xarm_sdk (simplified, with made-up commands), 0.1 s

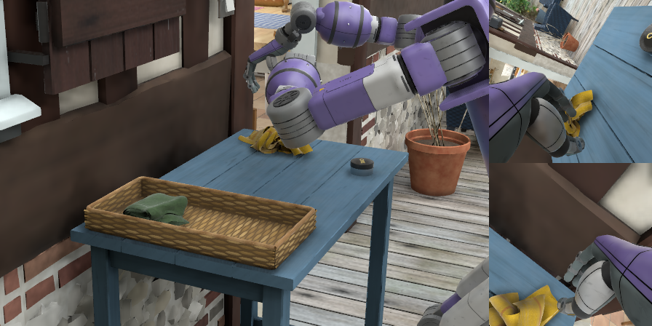R 651 -299 932, 0 0 -100, 100 10 0, 26, tips 15 26 124, 21 67 125, 4 68 125, -13 68 122. L 503 -145 884, 42 -9 -90, 10 99 -5, 33, tips 15 -23 125, 21 -70 125, 4 -71 125, -12 -71 122. Base. Camera -189 1675 1450, 39 -86 -32, -91 -41 1
right.set_servo_cartesian([651.1, -298.6, 932.4, -179.8, 0.1, 95.5])
right.set_gripper_position(234)
right.move_thumb(15.1, 26.0, 124.3)
right.move_index(21.1, 67.0, 125.0)
right.move_middle(4.1, 67.8, 125.1)
right.move_ring(-12.7, 67.7, 121.8)
left.set_servo_cartesian([502.8, -144.6, 884.1, -177.0, 25.3, 175.5])
left.set_gripper_position(290)
left.move_thumb(15.0, -22.8, 124.5)
left.move_index(21.1, -70.4, 125.4)
left.move_middle(4.1, -70.5, 125.2)
left.move_ring(-12.2, -71.2, 121.9)
base.move(0.0, 0.0, 0.0)

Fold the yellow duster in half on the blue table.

right.set_servo_cartesian([651.1, -298.3, 932.6, -179.8, 0.1, 95.5])
right.set_gripper_position(236)
right.move_thumb(15.0, 25.3, 124.3)
right.move_index(21.2, 67.4, 125.0)
right.move_middle(4.2, 67.6, 125.0)
right.move_ring(-12.7, 67.6, 121.9)
left.set_servo_cartesian([501.1, -190.9, 878.1, -179.2, 27.1, 169.0])
left.set_gripper_position(291)
left.move_thumb(15.0, -22.8, 124.7)
left.move_index(21.1, -70.7, 125.7)
left.move_middle(4.2, -70.4, 125.4)
left.move_ring(-12.2, -71.2, 121.8)
